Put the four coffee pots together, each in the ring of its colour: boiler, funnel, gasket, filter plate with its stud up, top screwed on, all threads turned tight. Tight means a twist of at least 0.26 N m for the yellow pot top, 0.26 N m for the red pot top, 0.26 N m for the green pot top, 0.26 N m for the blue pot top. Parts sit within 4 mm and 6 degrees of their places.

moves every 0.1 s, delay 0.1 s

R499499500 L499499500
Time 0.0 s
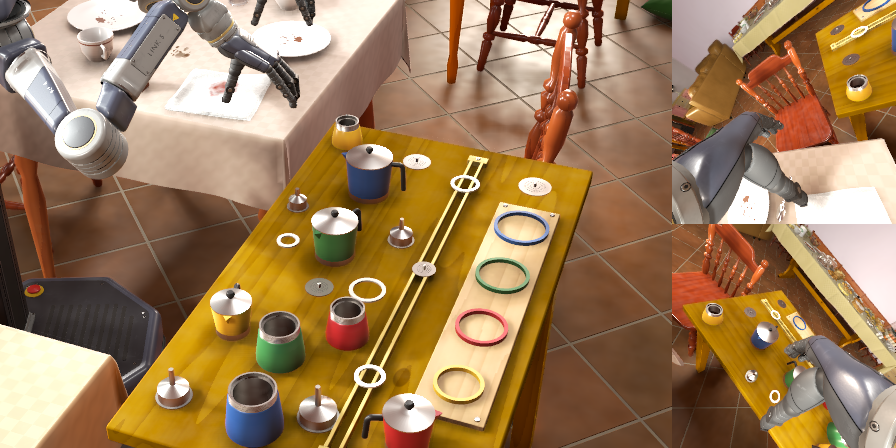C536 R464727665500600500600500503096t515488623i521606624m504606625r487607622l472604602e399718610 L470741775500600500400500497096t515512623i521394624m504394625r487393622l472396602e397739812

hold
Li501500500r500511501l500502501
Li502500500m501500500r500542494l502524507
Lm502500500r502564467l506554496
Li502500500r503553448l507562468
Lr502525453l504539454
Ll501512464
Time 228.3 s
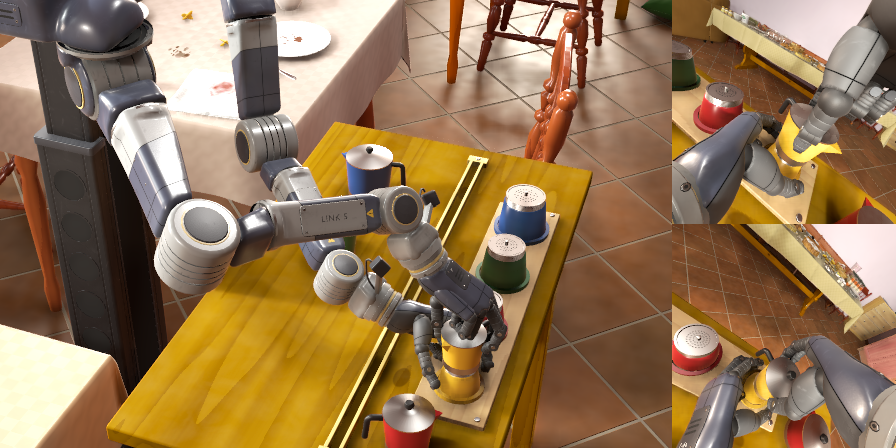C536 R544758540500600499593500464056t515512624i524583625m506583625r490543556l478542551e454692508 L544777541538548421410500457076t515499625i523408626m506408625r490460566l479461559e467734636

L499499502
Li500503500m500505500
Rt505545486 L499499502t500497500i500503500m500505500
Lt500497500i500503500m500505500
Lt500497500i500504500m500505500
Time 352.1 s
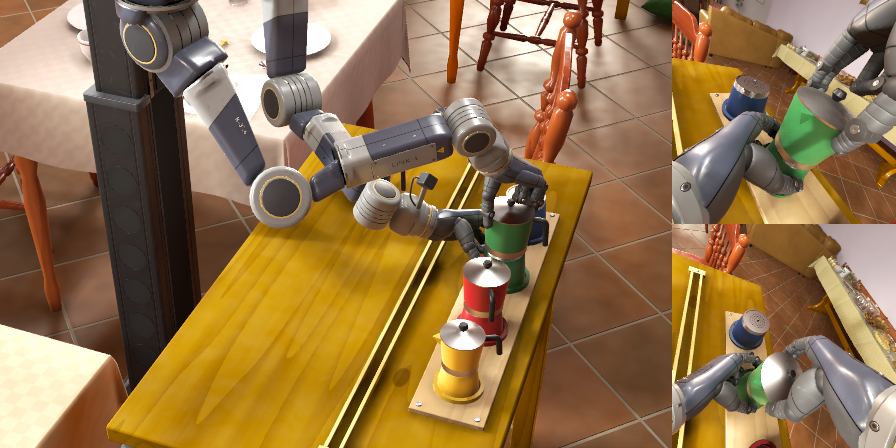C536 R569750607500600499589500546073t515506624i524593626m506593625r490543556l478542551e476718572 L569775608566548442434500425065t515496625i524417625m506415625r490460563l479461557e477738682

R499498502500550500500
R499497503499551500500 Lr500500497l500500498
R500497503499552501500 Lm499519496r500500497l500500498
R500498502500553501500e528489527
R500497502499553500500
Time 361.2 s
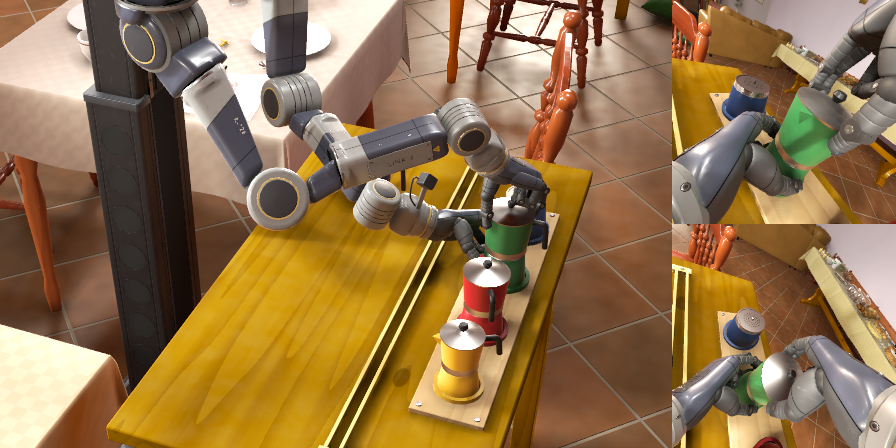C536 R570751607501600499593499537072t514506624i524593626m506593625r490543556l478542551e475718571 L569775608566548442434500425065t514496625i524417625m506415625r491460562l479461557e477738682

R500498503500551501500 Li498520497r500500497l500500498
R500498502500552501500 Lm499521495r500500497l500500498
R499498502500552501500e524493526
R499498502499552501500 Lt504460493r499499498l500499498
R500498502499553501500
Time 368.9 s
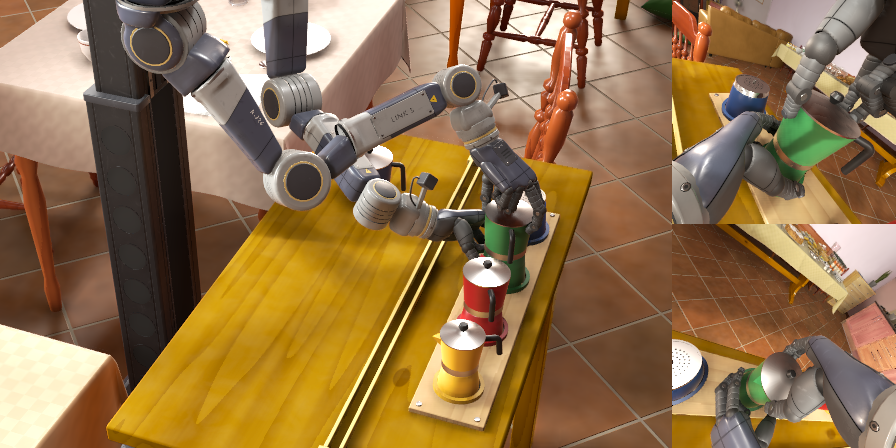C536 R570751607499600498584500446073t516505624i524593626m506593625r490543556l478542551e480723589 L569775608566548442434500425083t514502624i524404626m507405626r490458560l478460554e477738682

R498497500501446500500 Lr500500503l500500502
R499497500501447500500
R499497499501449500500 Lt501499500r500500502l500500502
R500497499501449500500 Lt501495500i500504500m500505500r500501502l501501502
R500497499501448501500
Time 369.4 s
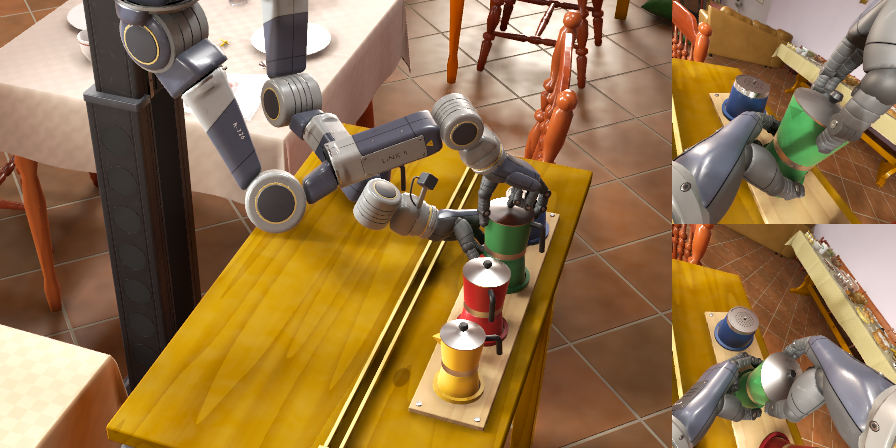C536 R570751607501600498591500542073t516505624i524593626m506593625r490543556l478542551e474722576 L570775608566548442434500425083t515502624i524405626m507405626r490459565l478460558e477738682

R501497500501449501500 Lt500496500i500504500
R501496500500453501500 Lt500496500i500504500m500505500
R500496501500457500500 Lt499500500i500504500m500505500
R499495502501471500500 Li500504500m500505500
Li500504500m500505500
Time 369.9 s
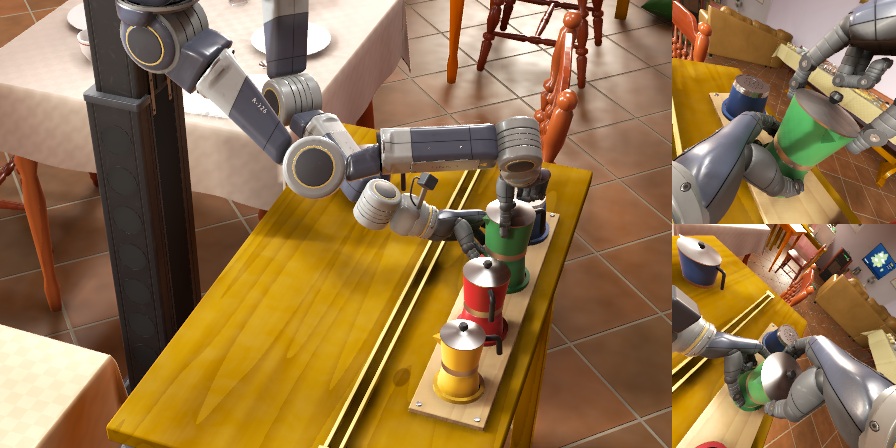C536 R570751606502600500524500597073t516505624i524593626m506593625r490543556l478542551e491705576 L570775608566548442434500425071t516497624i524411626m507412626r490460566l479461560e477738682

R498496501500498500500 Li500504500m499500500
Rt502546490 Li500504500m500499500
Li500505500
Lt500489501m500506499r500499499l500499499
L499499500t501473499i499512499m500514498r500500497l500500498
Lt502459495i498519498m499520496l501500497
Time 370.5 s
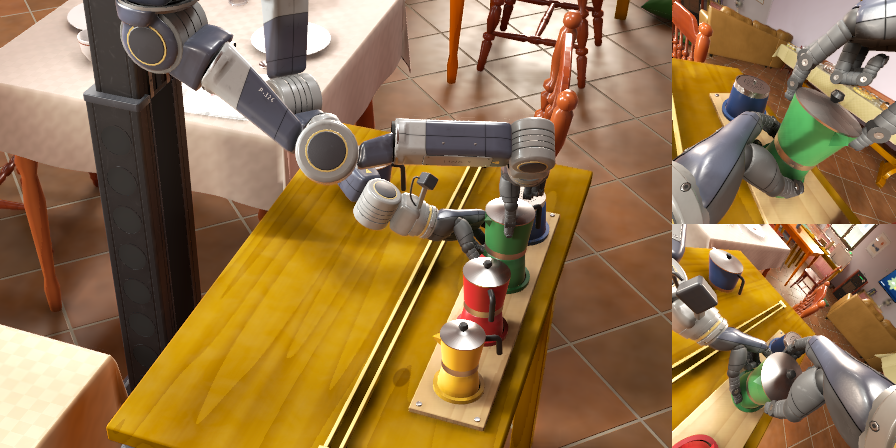C536 R570751607501600500514499599073t516505624i524593626m506593625r490543556l478542551e493702578 L570775608566548442434500425069t515498625i524415626m506413625r490460566l479461560e477738682

Lt502460494i498520498r500500497l501500497
Lt502460493i498521497m499520495r500500497
Lr500500497l500500497
R499498501500501500500 Lr500500497
R498498501500514500500 Lr500500497l500500498
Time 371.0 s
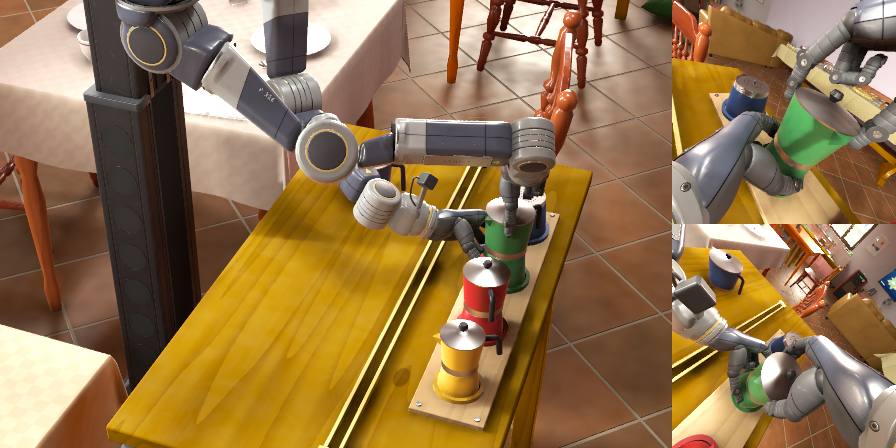C536 R570751607501600500514499599073t516505624i524593626m506593625r490543556l478542551e493702578 L570775608566548442434500425065t515495625i523416625m506415625r490460561l479461555e477738682

R497498501499531500500e473527484 Lr500499497l500499498
R497498500499542500500
R497497501500548499500
R497497502500552499500e470534510 Lr499499498l500499498
R498498502500553500500
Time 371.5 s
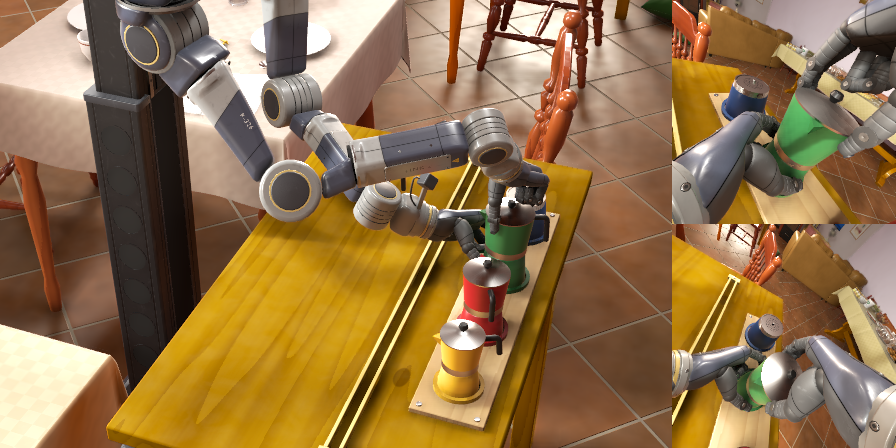C536 R570751607501600499573500569073t515506624i524593626m506593625r490543556l478542551e480715573 L570775608566548442434500425065t515495625i523416625m506415625r490459558l479460553e477738682

R499498502500553500500
R499498502500553500500 Lr500498499l500499499
R499498503500554501500
R499498503499555501500
R500498502499555501500
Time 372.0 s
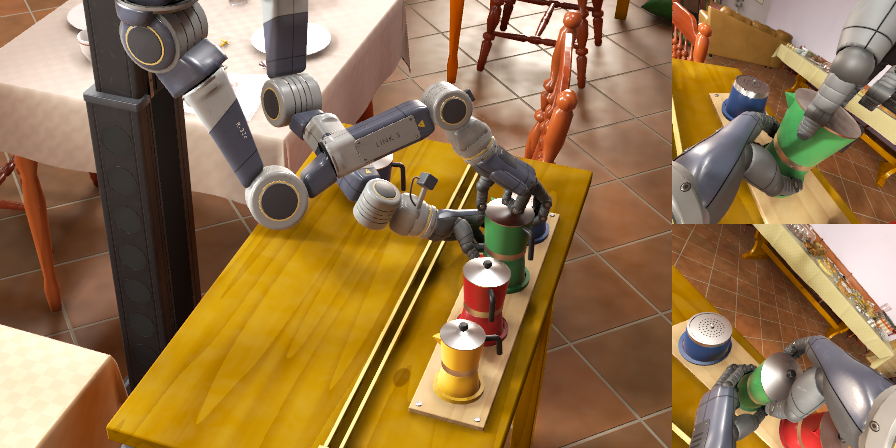C536 R570751607500600500597500476073t515506624i524593626m506593625r490543556l478542551e474725584 L569775608566548442434500425065t514495625i524416625m506415625r490457556l478458551e477738682

R500498502499556501500
R499497502499555501500
R498496502499542501500t509545490m498474496
R499498500500487500500t515545491 L499499501500500500500t508461493m499521495
R498498500t522544491m496472495
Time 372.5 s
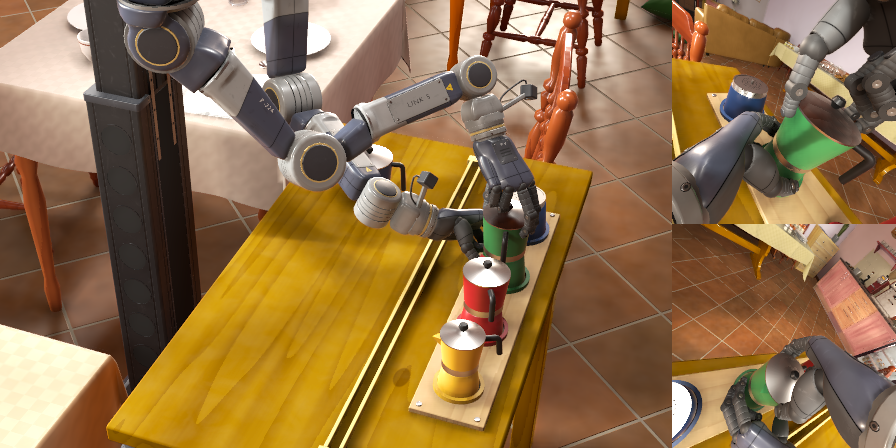C536 R570752608500600499551499414071t502507623i526591626m509595625r490543556l478542551e487718599 L570775608564548440432500427065t509494624i524417625m507414626r490457556l478458551e477738682

hold
Rm499475496 Lt508461494
hold
R500498502500502501500 L499499501500498500500
R499498501500505501500 L499499500500497500500
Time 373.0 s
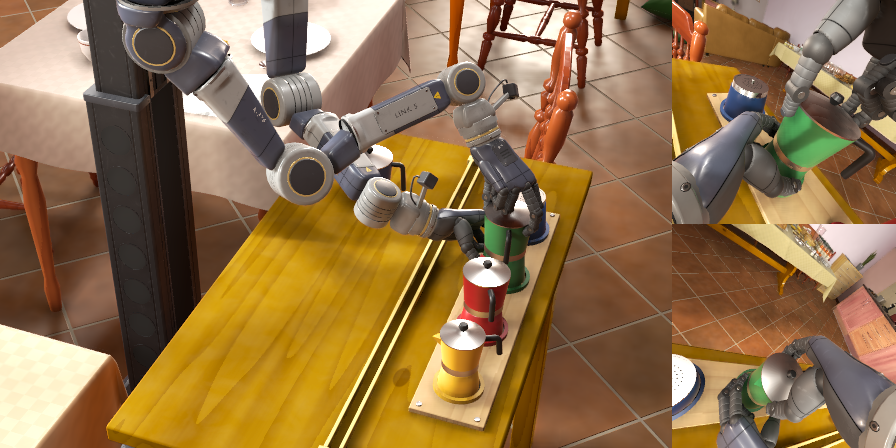C536 R570752607500600499568500427072t514505624i524592626m506593625r490543556l478542551e483722595 L570775608564548440432500427065t513495624i524416625m506414625r490457556l478458551e477738682

R498498500500508501500 L499498500500496500500
R498498501500510501500t512546489 L499498500
R499498501500509500500 L499499501500497499500t510461494
R499498501500507500500t516546490 L499499501
hold
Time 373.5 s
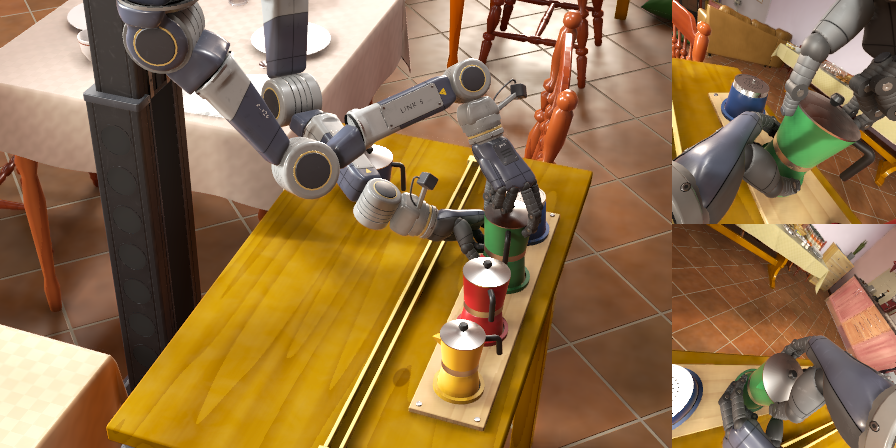C536 R570752607499600499561499420072t509506624i525592626m507594625r490543556l478542551e485720597 L569775608565548441433500425065t512495624i524416625m507414626r490457556l478458551e477738682

Rt519546489i495476499
hold
Lt512461494
Rt520547489m497474496
hold
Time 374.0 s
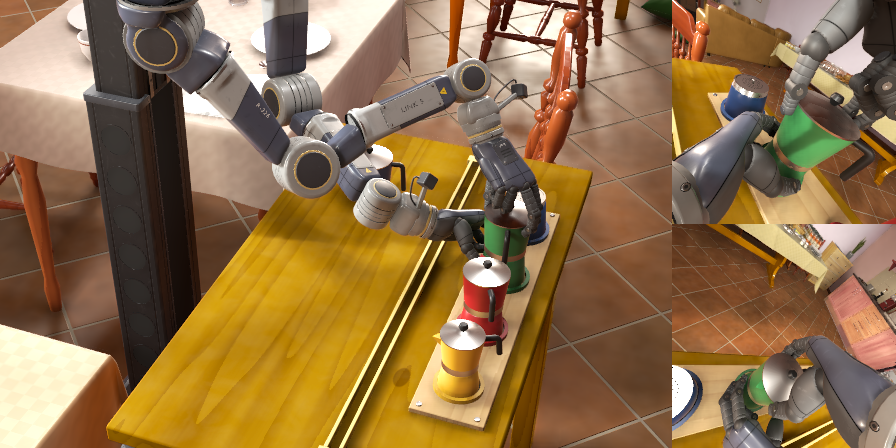C536 R570751607499600499560500420072t510506624i525592626m507593625r490543556l478542551e485720597 L569775608565548441433500426065t512495624i524416625m507414626r490457556l478458551e477738682

hold
R498497501500503501500 L499499501500495500500t508474498i498513499m499515497
R497497502 Lt502494500i499503500m500503500
R497497501501503500500 Lt500501500i500499500m500499500
Rt515547488i496474499m499476496 Lt500503500i500498500m500498500
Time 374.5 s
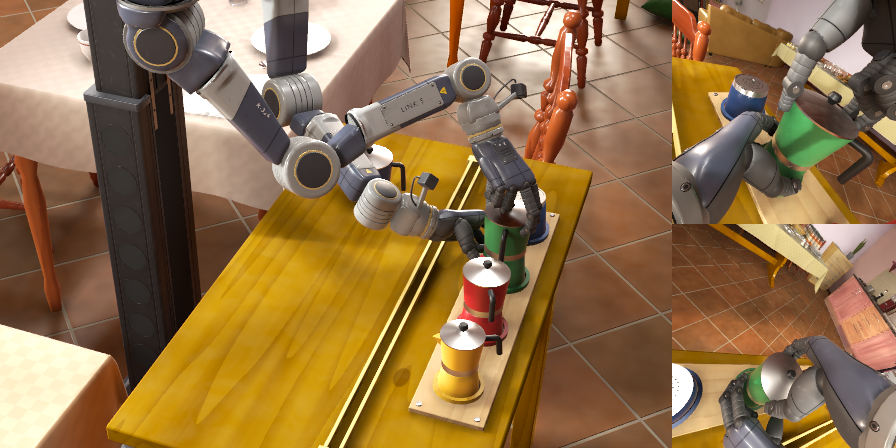C536 R570751608499600498561500420072t520505624i523593626m505592625r490543556l478542551e485720597 L570775608566548442434499425067t513496624i524416626m507412626r490457556l478458551e477738681

R499497502t507546489i498474499 Lt500503500i500497500m500498499
R500498503t499545490m501479497 Lt500504500i500494500m500496500r500500501l500500501
R500500502t494545490i501473499 Lt501508500i499487499m499490499r500502504l500501503
R499501502t493545490m502479497 Lt502506500m499492499r500501503l501503504
Rt493545490m503479497 L499499501500499500500t502503500i500494499m499495499r500502506l500501504
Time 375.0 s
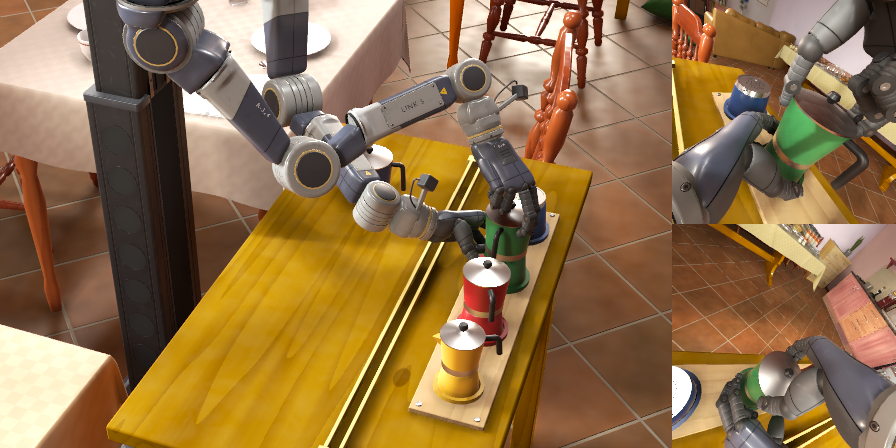C536 R570752607499600498559500419071t528506624i520593625m502591625r490543556l478542551e485720597 L569775608567548444436500423084t513503624i524405625m507404626r490458558l478459552e477737680

Rt493545490i501473499 Li500500501r500501505l500501502
Lr500500504l500500502
Rt495545490i501473499m502477496 Li500501500r500500502
Lr500500502l501500502
Rt496545490
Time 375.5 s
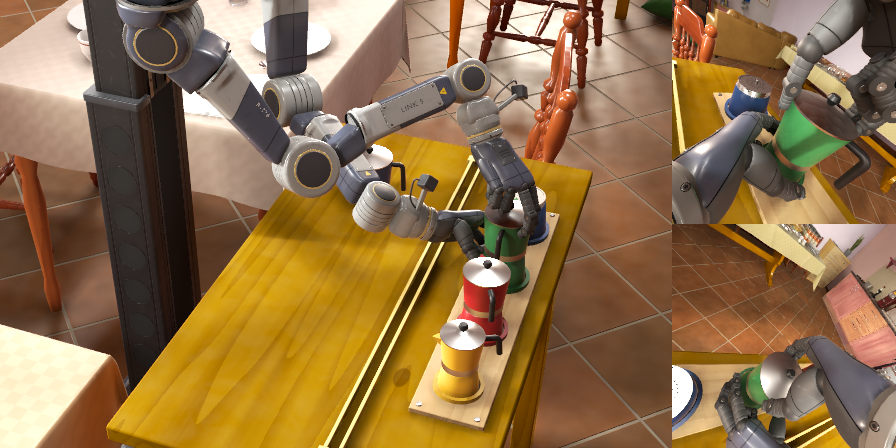C536 R570752608499600499559499419072t520506625i522593625m504592625r490543556l478542551e485720597 L569775608568548444437500423087t515504624i524403626m506402625r490459564l478461556e477737680

R499500501 Lr500500502l500500502
R499501501 Ll500500502
hold
L499499500
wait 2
R499499500500500500500
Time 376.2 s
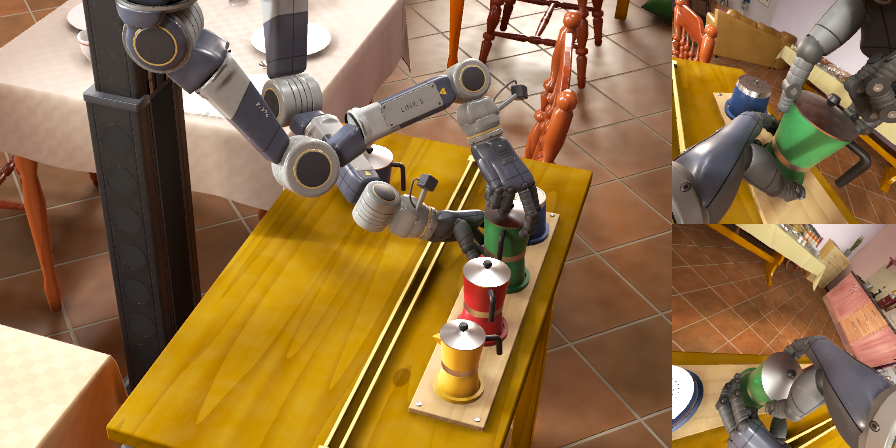C536 R570752608499600499559499419072t516506624i523593625m505593625r490543556l478542551e485720597 L569775608568548444437500423088t515504624i524402625m506402625r490459566l478461559e477737680

hold
hold
hold
R499498500500500500500
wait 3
R499499501t500537494i499479500m501480497
Rt500514500i500492501m500492500
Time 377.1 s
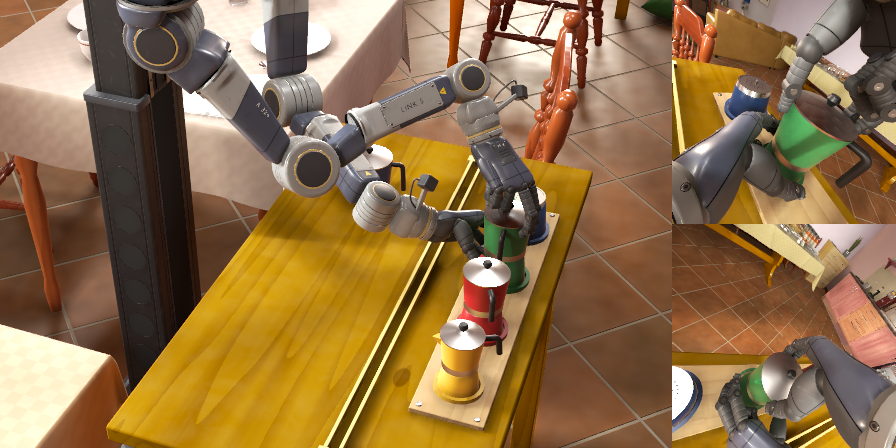C536 R570752608499600498558499419072t515506624i524593626m505593625r490543556l478542551e485720597 L569775608568548444437500423088t515504624i524402625m506402625r490459566l478461559e477737680

Rt500499500i500501500m500501500
Rt501498500i500502500m499502500
Rt501498500i500503500m500503500
Rt501497499i500504500m500503500
Rt500487499i499507500m500510500r500499502l500499501
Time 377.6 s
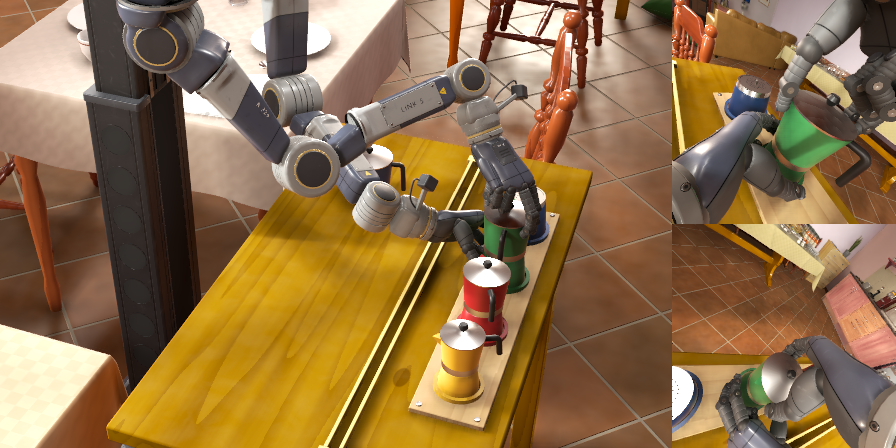C536 R570752608500600498558499419079t515502624i524596625m505596625r490543556l478542551e485720597 L569775608568548444436500423088t515504624i524402625m506402625r490459566l478461559e477737680

R499500500t500488499m501510500r500498506l501498505
Rt500493500i500505499m501505500r500499505l500498504
Ri501500500m501498500r500499503l501499506
Rt500502501i500497500m500495500r500498504
Ri500498500l501500504
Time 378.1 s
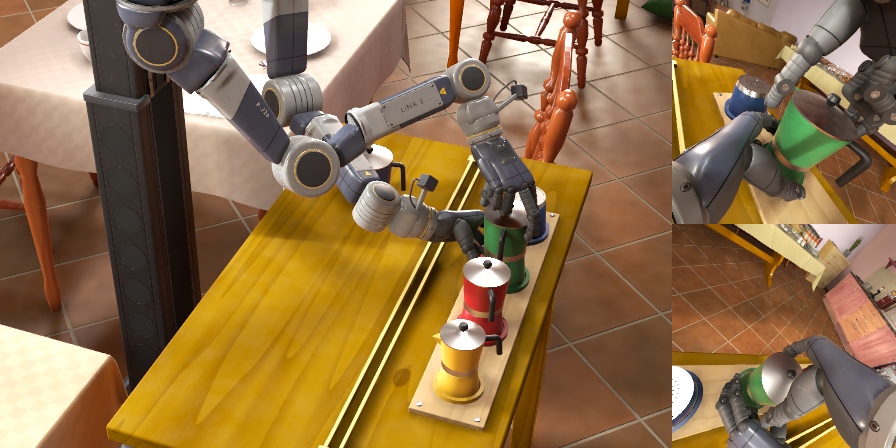C536 R570752608499600498558499419096t515491624i524603625m506604625r490541561l478540555e485720597 L569775608568548444436500423088t515504624i524402625m506402625r490459566l478461559e477737680

Rl500500502
Ri500501499r500500502
Ri500502498
Ri500502497r500501501 L499498502
R498496501i501503497r500501501 L493495506
R498492500501499501500i501504496 L486490512
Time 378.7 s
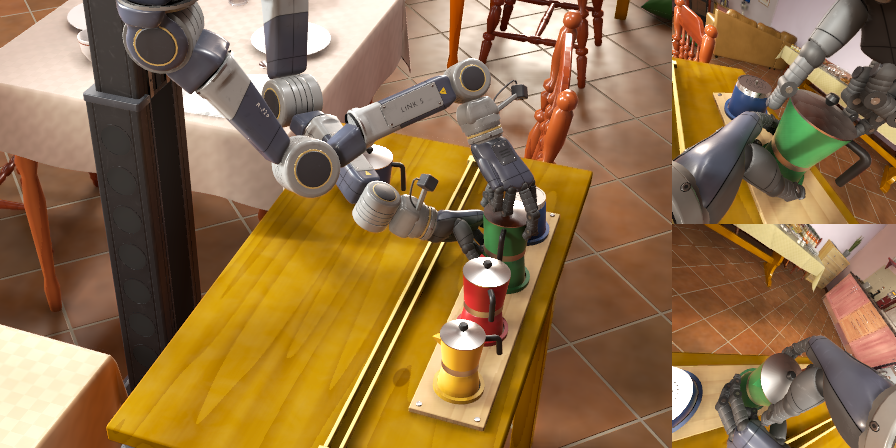C536 R570752608499600498558499419093t515493624i524600626m506601625r490539565l478539559e485720597 L569775608568548444436500423088t515504624i524402625m506402625r490459566l478461559e477737680

R499485500i500502500 L477483520
R499479501t500498499i500502501m500502500 L471476527501501500500
R498473503500495500500t500495498i499500502m500506500 L479474536506506501500
R496471506500488500500t500495499i500502500 L491473544512512503500
R490476513500481500500i500502500 L501478551515516504500
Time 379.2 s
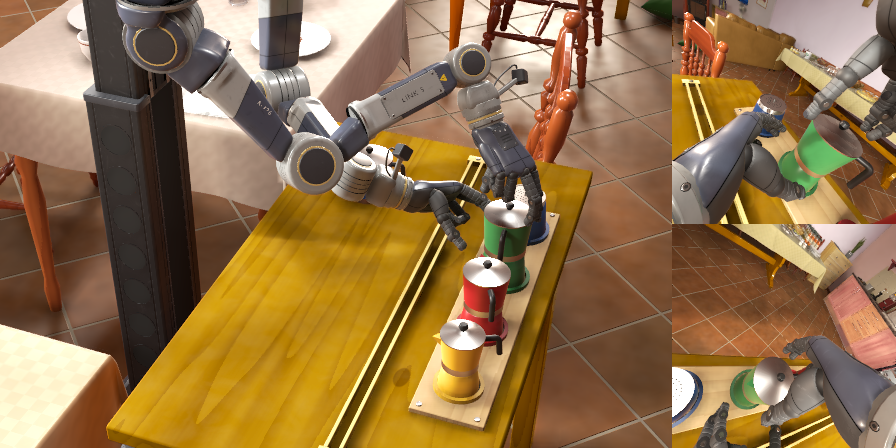C536 R569743608499600499561500421096t515491624i524604625m506603625r490540566l478539559e487718597 L559765620565551444434502425088t515504624i524402625m506402625r490459566l478461559e471741697

R482484521500476500500 L506484555516517504500
R477493526500474500500 L508487557517518504500
R476499528500474500500 L508487558518518504500
R476504528501474500500 L507487557518518504500e487491531
R476506527501474500500 L507488556518518504500e493491527
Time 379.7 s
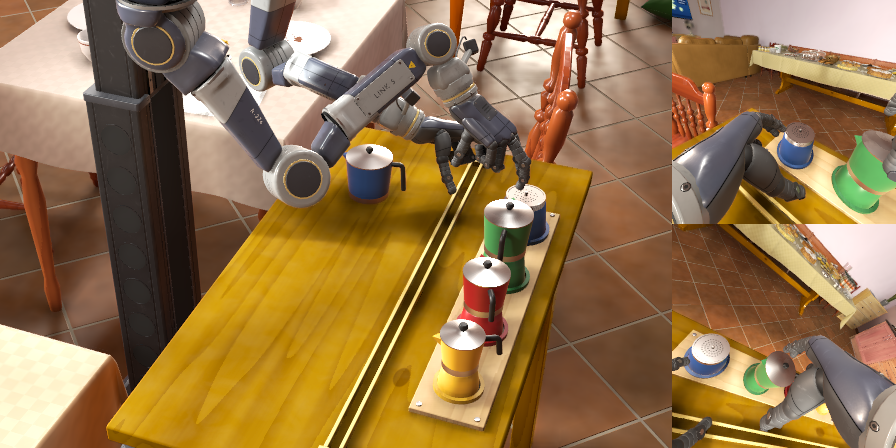C536 R560736620499600498589500454096t515488623i524606624m506607625r490540566l478539559e480724594 L561757650542573446413514452088t515505624i524402625m506402625r490459566l478461559e463739722

R477507526501475500500 L508489556518518504500e498492523
R477508527501475501500 L508490556517518504500e504492522
R476508527500474501500 L506490556517518504500e511488529
R476508527500474500500 L506489556518518504500e519480540
R477507527501474500500 L507488556518518504500e524470550
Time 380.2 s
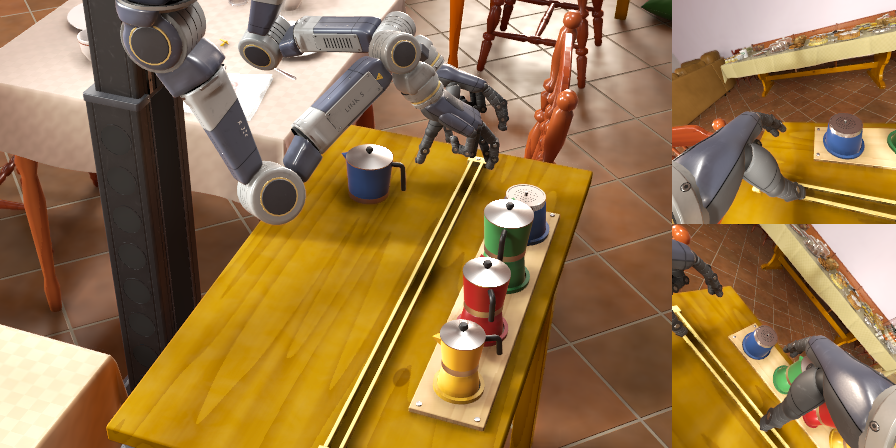C536 R548740635499600499600501501096t515488623i524606624m506607625r490540566l478539559e471730592 L565752682519591462402516489088t515505624i524402625m506402625r490459566l478461559e463733737

R477507527501474500500 L507489555517518504500
R476508526501474500500e490504496 L507490550517517504500
R476508526501474501500 L506490544517517504500e520464533
R476508526501475500500 L504492532514514504500e515481516
R476507526501475500500 L501495520510510503500e510495503
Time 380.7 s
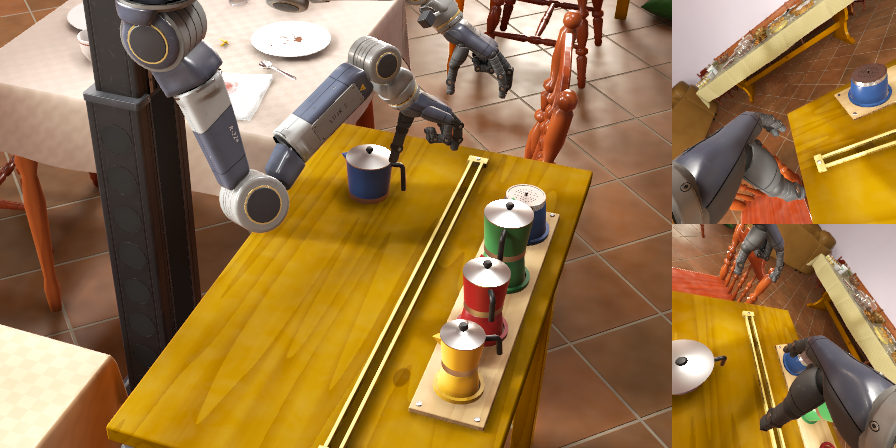C536 R536745650499600499587501549096t515488623i524606624m506607625r490540566l478539559e464733591 L568747711504599490404506526088t515504624i524402625m506402625r490459566l478461559e475714762

R476507526501474500500 L500497509506506501500e505500499
R476508527501474500500 L499499503
R476509527501474501500
R477508526500474500500
R479507524501474500500
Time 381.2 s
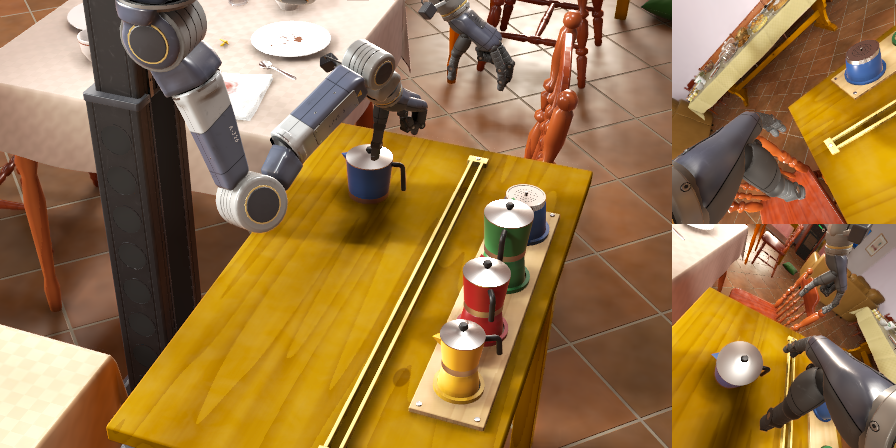C536 R523749665499600500554500584096t515488623i524606624m506607625r490540566l478539559e464733592 L569746717500600500407500536088t515504624i524402625m506402625r490459566l478461559e477713763

R480508521501474500500
R484507517501475500500
R488507513501475500500
R492507508501479500500
R496507502500485500500
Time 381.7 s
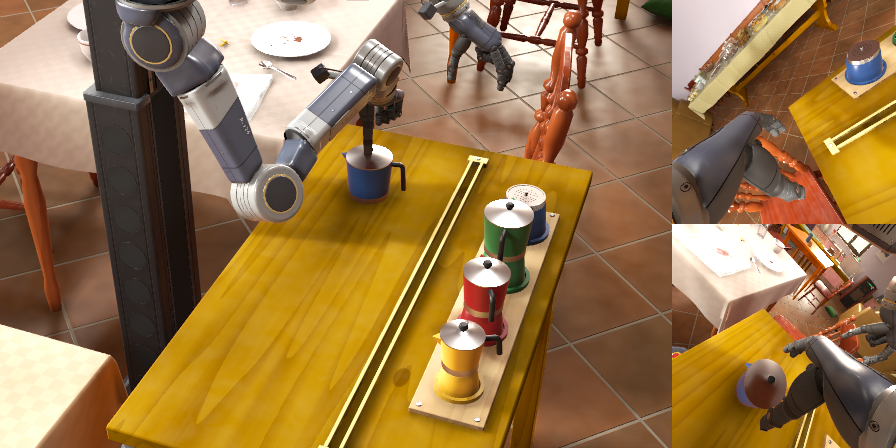C536 R514754676499600501508500600096t515488623i524606624m506607625r490540566l478539559e471730593 L569746717501600500407500536088t515504624i524402625m506402625r490459566l478461559e477713763

R498504499500492500500
R499501499
hold
R499499499500500500500
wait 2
R499500500
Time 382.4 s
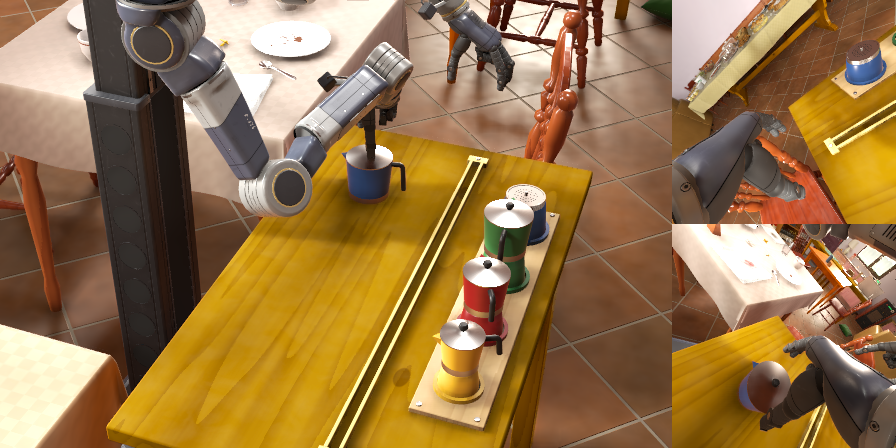C536 R514756676499600501494499600096t515488623i524606624m506607625r490540566l478539559e473729594 L569746717501600500407500536088t515504624i524402625m506402625r490459566l478461559e477713763

hold
hold
hold
hold
R499500499
R499500498 L498500498
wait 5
R499507499
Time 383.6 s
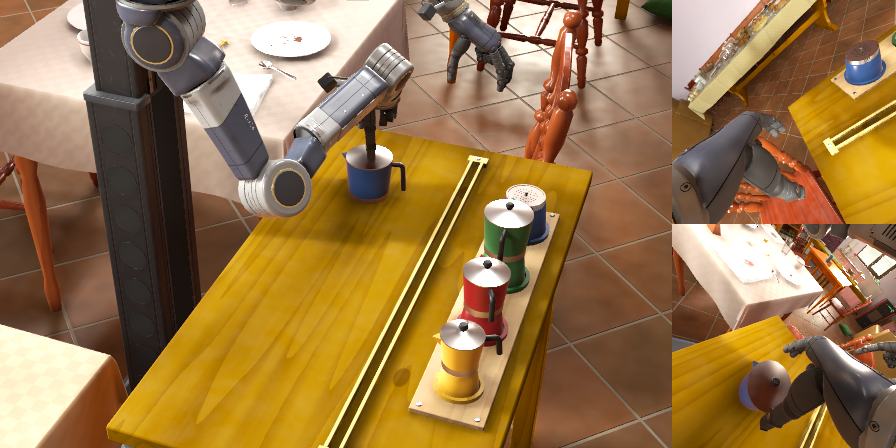C536 R514756676499600501494499600096t515488623i524606624m506607625r490540566l478539559e473729593 L569746717501600500407500536088t515504624i524402625m506402625r490459566l478461559e477713762

R500515498500500499500
R499519498
R499519499500500499500
R499516500
R499511499
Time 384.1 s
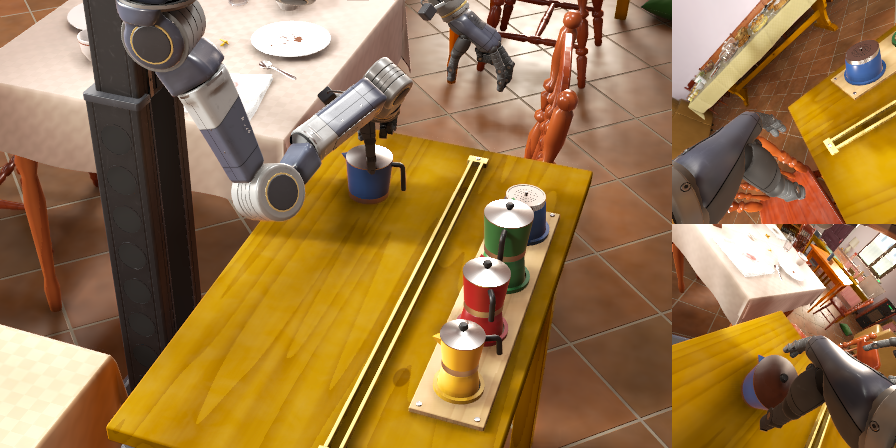C536 R514763676500600500494500600096t515488623i524606624m506607625r490540566l478539559e470731594 L569746717501600500407500536088t515504624i524402625m506402625r490459566l478461559e477713762

R498505499
R499501499
hold
Rt500509501i500494501m500496500
Rt500510501i500493501m500495500
Rt500509501i500493501m500495500
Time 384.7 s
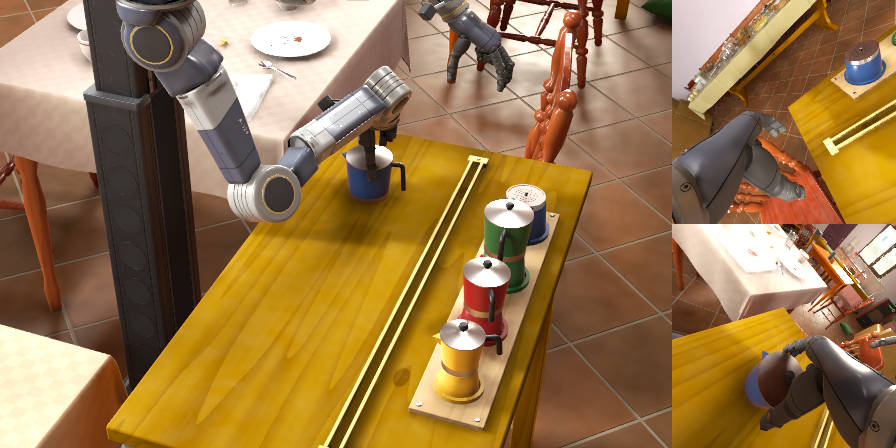C536 R514767676500600500494500600096t515489623i524604625m506606625r490540566l478539559e469731594 L569746717501600500407500536088t515504624i524402625m506402625r490459566l478461559e477713762

Rt499507500i500495500m500495500
Rt500507500i499500500m500495500
Rt500502500i500501500m500495500
Rm500495500
Rt499511501i500492501
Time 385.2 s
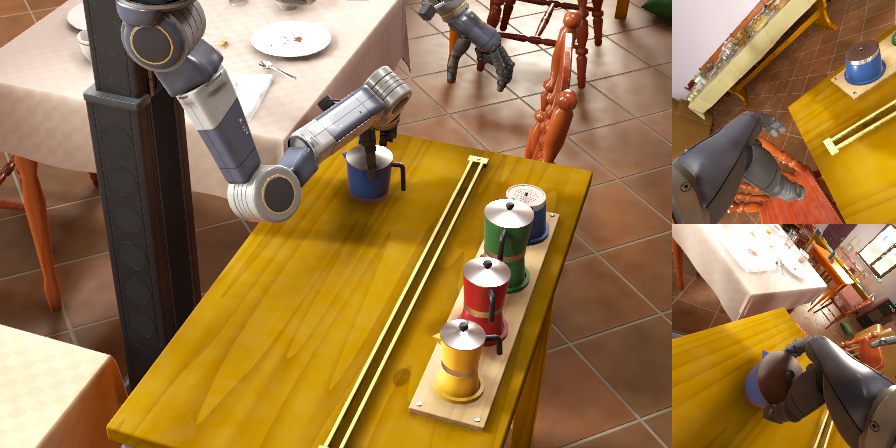C536 R514767675500600500494500600086t516499624i524600625m506599625r490540566l478539559e469731594 L569746717501600500407500536088t515504624i524402625m506402625r490459566l478461559e477713762

Rt500530499i499483502m500487500r500500497l501500498
Rt502547494i499476502m500480499
Rt503550491i498476501m500477498r500500497l501500497
Ri498475501m500477498r500500497
Rm500476498r500500497l500500498
Rr500500497l500500498
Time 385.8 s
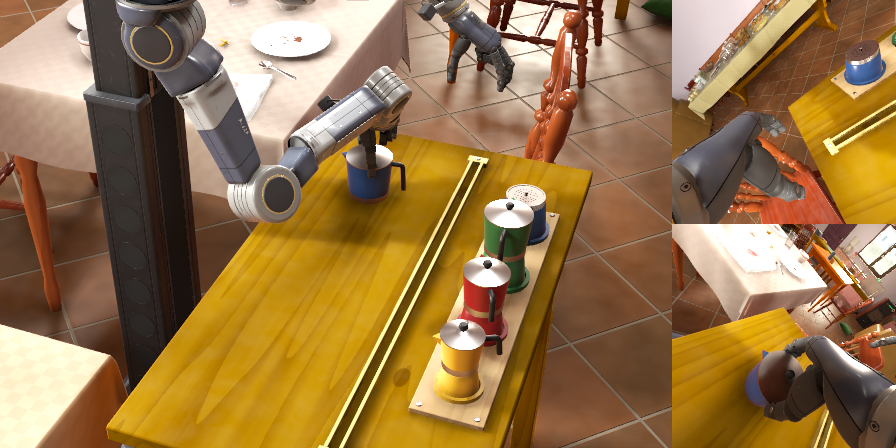C536 R514767676500600500494500600081t515502624i524598625m506598625r490540562l479540556e469731594 L569746717500600500407500536088t515504624i524402625m506402625r490459566l478461559e477713762

Rr500500497l500500498
R499497499 L499499498499499500500t500503500i500497500m500497500
R499488499r500501497l500501498 L499500494496497500500t500505500i500497501m500495501
R503476498 L499503489492493499500
R518469490500503500500 L500505483487489498500i500497500m500497500
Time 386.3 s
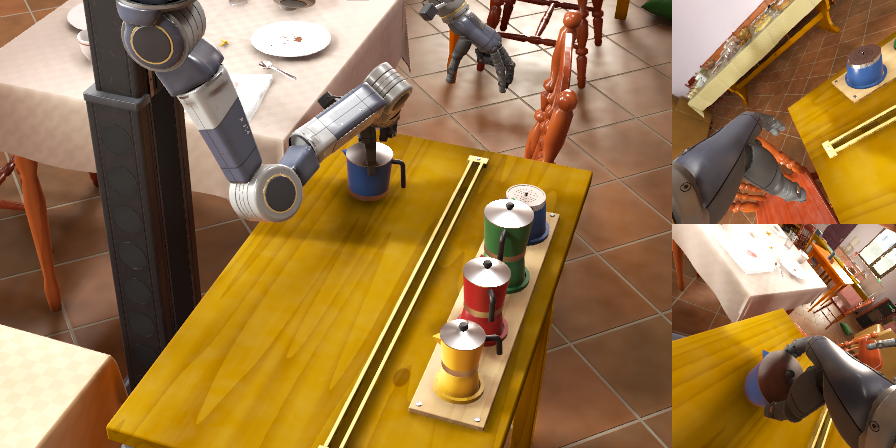C536 R514764675500600500494500600081t515502624i524598625m506598625r491540558l479540553e469731594 L569747715501600496406502533095t515509624i524399625m506398625r490459566l478461559e477714762

R536467482500506500500r499501499l500501498 L500508477483486497500
R548472476500508500500e528479492 L500511471481484497500
R553477473500508500500e528477493 L501512465481484497500
R555479472500508500500r500502499e526476495 L501513462481484497500
R554479473500508499500e526474498 L500513462481484497500
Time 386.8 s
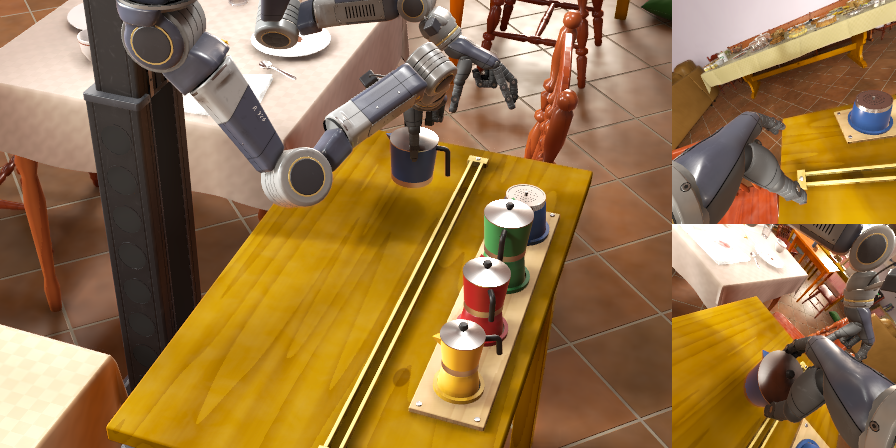C536 R537750664500600500506500600081t515502624i524598625m506598625r490541557l478541551e481722591 L570752699511593465401513503096t515509624i524396625m506396625r490459566l478461559e468728746

R554480473500509499500e525472500 L500513462481484497500
R554481473500509499500e525469502 L500513462481484497500
R554481473500508499500 L501514462481484497500
R554482473500508499500 L500515461481484498500
R549488475500508499500 L500514462482485498500
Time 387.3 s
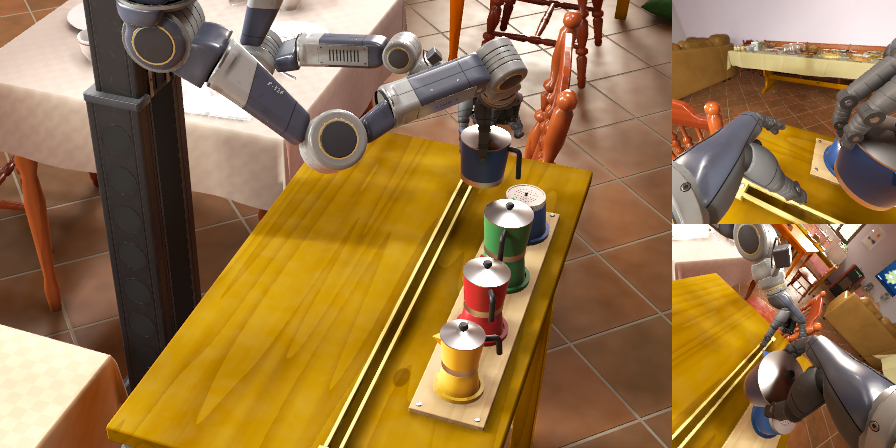C536 R568740649500600500521500598081t515502624i524598625m506598625r490543556l478541551e495706592 L572760678530574441406513468096t515509624i524396625m506396625r490459566l478461559e458737725

R542494478500508499500 L500513464483486498500
R527501485500506499500 L500512466484487498500
R510508494500504499500 L501512469485488498500
R500512499499503499500 L502511470486489498500
R498508500 L505512469490493498500
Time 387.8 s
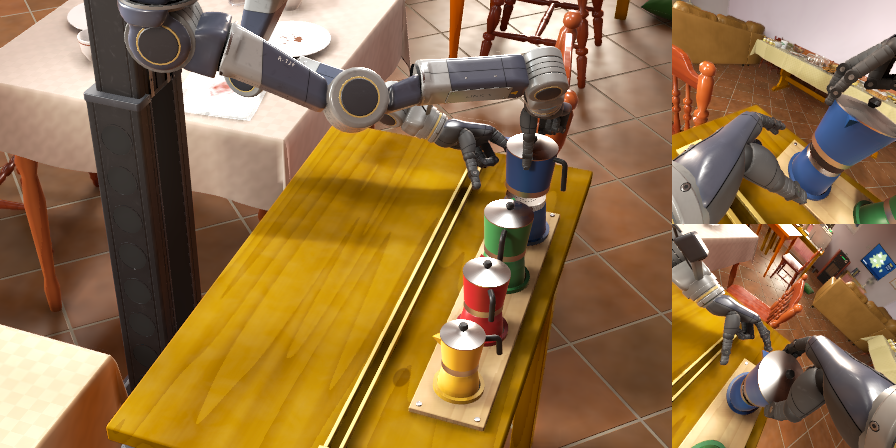C536 R584741642500600501532500595081t515502624i524598625m506598625r490543556l478541551e504692599 L575766660549553431418503443096t515509624i524396625m506396625r490459566l478461559e456739715

L509513468
L511513473499499500500
L511512480
L508509487
L505505491
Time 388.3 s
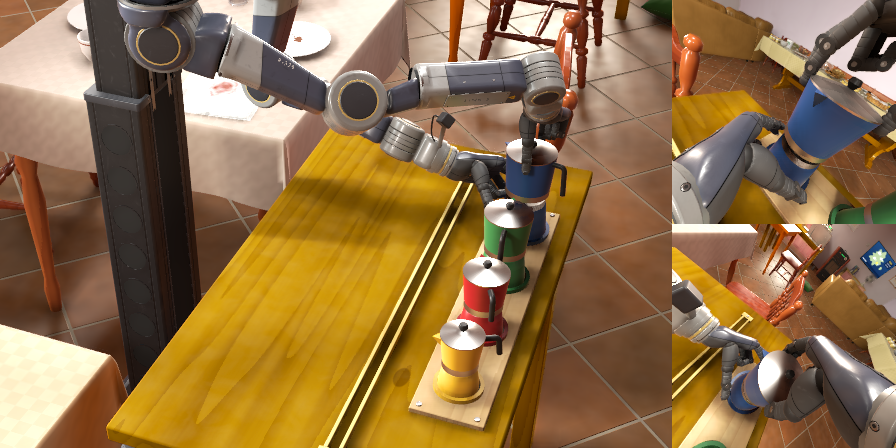C536 R584743642500600500533500594081t515502624i524598625m506598625r490543556l478541551e503693599 L580773646553548430421500439096t515509624i524396625m506396625r490459566l478461559e466741708

L502502495
hold
hold
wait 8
R497497500
hold
